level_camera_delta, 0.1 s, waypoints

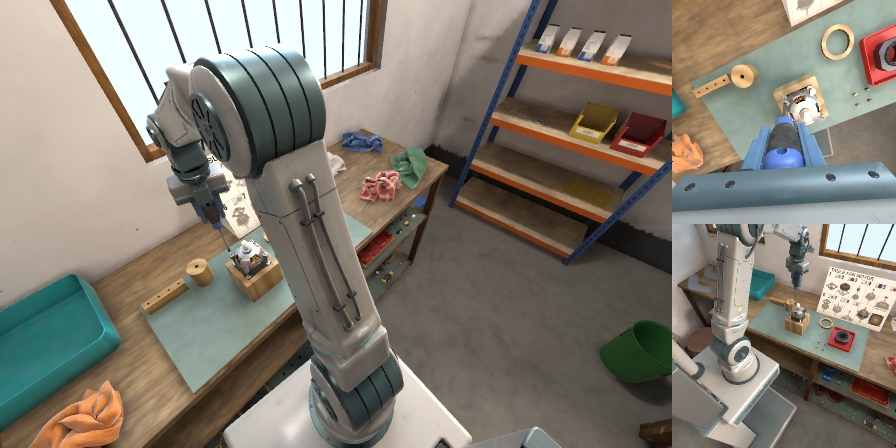R -300 475 475, -1 100 1, 88 1 48, 31. Base. Camera 781, 0 73 68, 100 0 0

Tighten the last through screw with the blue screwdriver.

R500501500500501500490 B500500500
